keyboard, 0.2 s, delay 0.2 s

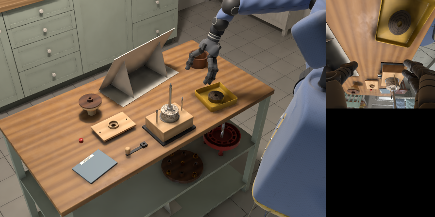R 185 1107 1581, -34 90 -26, 61 1 -79, 122, tips 0 -73 177, 15 72 178, -15 71 179. Camera 2122, 1 64 76, 100 -1 0

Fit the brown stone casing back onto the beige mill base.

> d13 f8 w52
